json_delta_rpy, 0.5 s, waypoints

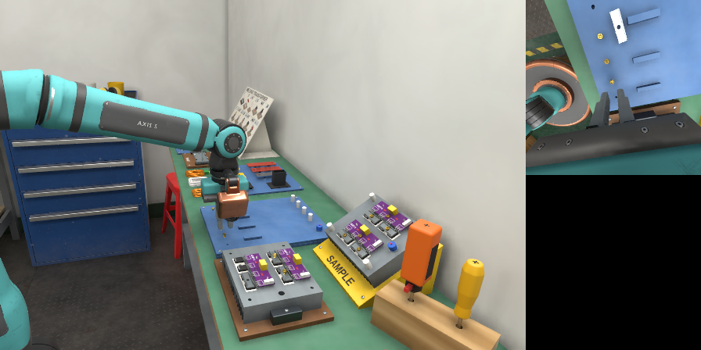R 488 -211 48, -1 -1 -100, 73 -68 0, 15. Base. Camera -185 -689 497, 82 45 -36, 49 -87 3

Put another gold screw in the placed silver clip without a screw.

{"arm": {"position": {"x": 9.4, "y": 10.1, "z": -10.8}, "rotation": {"roll": 0.4, "pitch": -0.4, "yaw": 0.0}}, "base": {"forward": 0.1, "left": 0.1, "turn_left": 0.0}}
